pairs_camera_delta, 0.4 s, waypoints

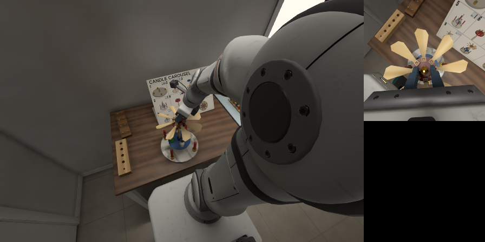R -11 -17 613, -35 47 81, 41 -70 59, 27. Base. Camera 728, 0 -63 -78

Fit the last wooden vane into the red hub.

position x=+18 y=-34 z=-32 rotation rx=-0.1 ry=+0.0 rz=+0.0 grip=+49 | base forward=+0 left=+0 turn_left=+0.0
